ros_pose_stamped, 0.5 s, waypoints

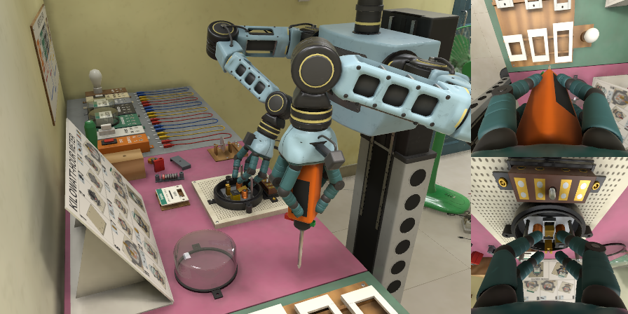R 379 -18 71, 50 5 -86, -6 100 2, 20, tips 18 -18 131, 19 18 131, -19 17 131, -19 -17 131. L 432 394 258, 0 0 -100, 100 -9 0, 19, tips 19 18 130, 19 -18 130, -19 -17 130, -19 17 130. Base. Camera 718 868 612, -30 -84 -45, -94 34 -1
right_pose: {position: {x: 0.3786, y: -0.0181, z: 0.0710}, orientation: {x: -0.026, y: 0.965, z: 0.017, w: 0.261}}
right_gripper: {position: 0.0196}
right_thumb: {thumb_x: 0.0185, thumb_y: -0.0177, thumb_z: 0.1308}
right_index: {index_x: 0.0186, index_y: 0.0181, index_z: 0.1312}
right_middle: {middle_x: -0.0186, middle_y: 0.0166, middle_z: 0.1305}
right_ring: {ring_x: -0.0186, ring_y: -0.0168, ring_z: 0.1307}
left_pose: {position: {x: 0.4317, y: 0.3935, z: 0.2580}, orientation: {x: 0.737, y: 0.676, z: 0.002, w: 0.001}}
left_gripper: {position: 0.0193}
left_thumb: {thumb_x: 0.0189, thumb_y: 0.0175, thumb_z: 0.1303}
left_index: {index_x: 0.0186, index_y: -0.0180, index_z: 0.1302}
left_middle: {middle_x: -0.0186, middle_y: -0.0169, middle_z: 0.1304}
left_ring: {ring_x: -0.0186, ring_y: 0.0168, ring_z: 0.1304}
base: {forward: 0.0000, left: 0.0000, turn_left: 0.000}

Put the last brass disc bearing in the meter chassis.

right_pose: {position: {x: 0.3752, y: -0.0275, z: 0.1210}, orientation: {x: -0.025, y: 0.966, z: 0.019, w: 0.258}}
right_gripper: {position: 0.0202}
right_thumb: {thumb_x: 0.0184, thumb_y: -0.0170, thumb_z: 0.1308}
right_middle: {middle_x: -0.0186, middle_y: 0.0173, middle_z: 0.1306}
right_ring: {ring_x: -0.0186, ring_y: -0.0177, ring_z: 0.1310}
left_pose: {position: {x: 0.4318, y: 0.3931, z: 0.2582}, orientation: {x: 0.737, y: 0.676, z: 0.002, w: 0.001}}
left_gripper: {position: 0.0046}
left_thumb: {thumb_x: 0.0175, thumb_y: -0.0099, thumb_z: 0.1159}
left_index: {index_x: 0.0206, index_y: 0.0250, index_z: 0.0972}
left_middle: {middle_x: -0.0166, middle_y: 0.0251, middle_z: 0.0994}
left_ring: {ring_x: -0.0166, ring_y: -0.0262, ring_z: 0.0984}
base: {forward: 0.0001, left: 0.0001, turn_left: 0.001}
